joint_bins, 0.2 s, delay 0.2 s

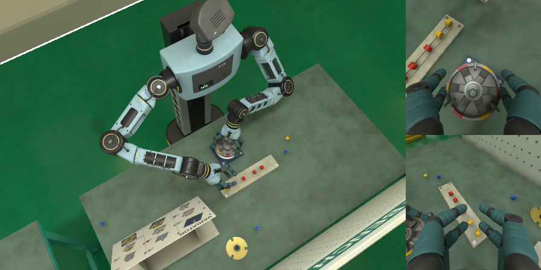R joints 60 72 -70 120 87 -38 77, 498 -147 138, 44 63 -64, 82 -57 0, 20, tips 19 -18 131, 19 18 131, -19 18 131, -19 -18 131. L joints 39 18 -68 125 34 -92 118, 348 -70 72, 27 -38 -88, -82 -57 -1, 94, tips 18 55 131, 19 -55 131, -19 -55 131, -19 55 131. Torso joints 684. Base. Camera 760 -418 1463, -35 19 -92, 52 85 -2

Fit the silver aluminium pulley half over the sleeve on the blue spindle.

128 128 128 128 128 128 128 46 128 128 128 128 128 128 128 128 128 128 128 128 128 128 128 128 128 128 128 237 128 135 128 128 121 128 128 119 131 128 136 131 128 128 128 128
